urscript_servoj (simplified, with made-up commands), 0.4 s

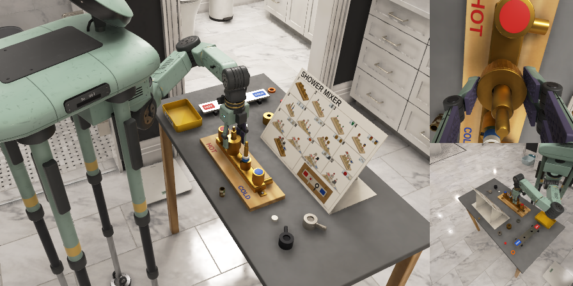R joints -22 95 70 134 72 101 165, 451 -231 93, 0 0 -100, 98 -18 0, 51. Torso joints 619. Base. Camera -396 -980 1022, 55 54 -64, 70 -71 0
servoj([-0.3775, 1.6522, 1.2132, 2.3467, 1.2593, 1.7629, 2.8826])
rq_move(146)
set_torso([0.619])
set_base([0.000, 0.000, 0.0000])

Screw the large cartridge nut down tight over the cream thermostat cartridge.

servoj([-0.3774, 1.6518, 1.2130, 2.3467, 1.2594, 1.7633, 2.8836])
rq_move(125)
set_base([0.000, 0.000, -0.0001])
